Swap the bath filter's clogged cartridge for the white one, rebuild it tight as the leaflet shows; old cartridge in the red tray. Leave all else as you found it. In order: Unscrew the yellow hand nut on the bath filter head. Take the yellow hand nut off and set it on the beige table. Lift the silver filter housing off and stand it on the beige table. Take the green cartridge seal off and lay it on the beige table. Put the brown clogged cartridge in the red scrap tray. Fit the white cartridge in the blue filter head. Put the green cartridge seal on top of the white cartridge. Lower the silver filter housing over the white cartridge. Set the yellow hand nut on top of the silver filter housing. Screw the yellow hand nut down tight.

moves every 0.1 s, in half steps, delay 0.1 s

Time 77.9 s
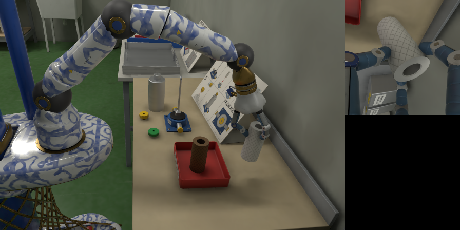C533 R570619424536593498593463495048t500473644i532517646m471515645e469543425

R450436614500474502500
R444438613502472502500
R440438611502472502500t500518493i459484478m541487477
R434440610502472502500
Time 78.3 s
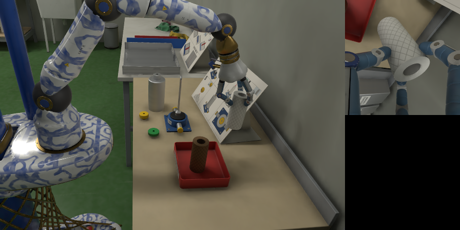C533 R559605448536593505592464514048t500473644i533517646m471515645e459535432

R432444610502472502500
R427446607500472500500t500517493
R421448605500472500500
R417450606502474500500
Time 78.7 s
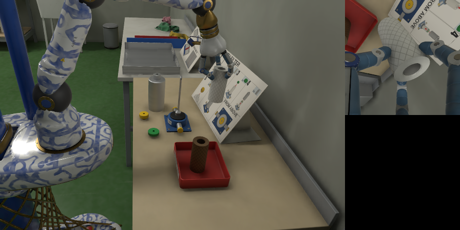C533 R543593472534593512587464533048t500473644i533517646m471515645e447528437

R415454602502476500500t500516493i458485478m542487476
R410460598502478500500
R412466592502480500500
R425482573502484500500t500515494m542488477
